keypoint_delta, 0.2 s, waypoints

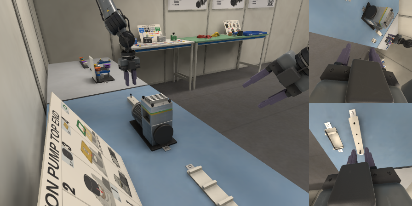R -127 309 929, 1 100 0, -89 1 -45, 26. L 273 207 498, -53 71 47, -53 -71 47, 58. Base. Camera 434, -1 42 91, 100 3 0

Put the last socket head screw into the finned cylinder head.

R490525534501500500501500500 L500500500 B500500500
